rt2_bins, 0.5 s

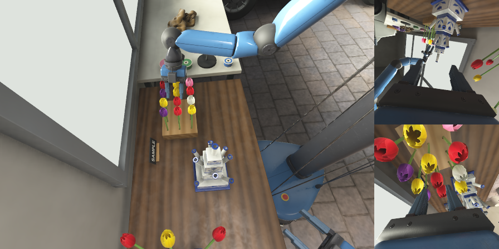R 588 -376 992, 18 33 -93, -90 44 -2, 45. L 406 204 993, 36 -92 -14, 93 37 -3, 67. Base. Camera 665 121 1618, -11 -48 -87, -94 33 -7

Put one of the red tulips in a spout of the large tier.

0 127 129 115 126 126 128 132 128 128 128 128 129 127 72 128 128 128
